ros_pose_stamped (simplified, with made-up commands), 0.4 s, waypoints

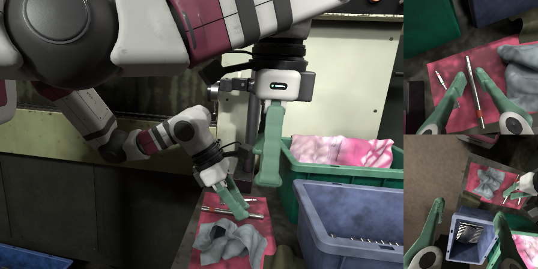R 533 51 197, 0 0 -100, 0 100 0, 100. L 512 224 19, 57 -2 -82, -3 -100 0, 20. Camera 494 -313 328, -13 95 -27, 99 15 5
right_pose: {position: {x: 0.5327, y: 0.0515, z: 0.1973}, orientation: {x: 0.000, y: 1.000, z: 0.000, w: 0.000}}
right_gripper: {position: 0.1000}
left_pose: {position: {x: 0.5117, y: 0.2242, z: 0.0190}, orientation: {x: 0.954, y: -0.016, z: 0.301, w: 0.004}}
left_gripper: {position: 0.0198}

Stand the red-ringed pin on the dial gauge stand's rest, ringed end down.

right_pose: {position: {x: 0.5332, y: 0.0517, z: 0.1967}, orientation: {x: 0.000, y: 1.000, z: 0.000, w: 0.000}}
left_pose: {position: {x: 0.5117, y: 0.2243, z: 0.0169}, orientation: {x: 0.954, y: -0.017, z: 0.299, w: 0.003}}
left_gripper: {position: 0.0098}
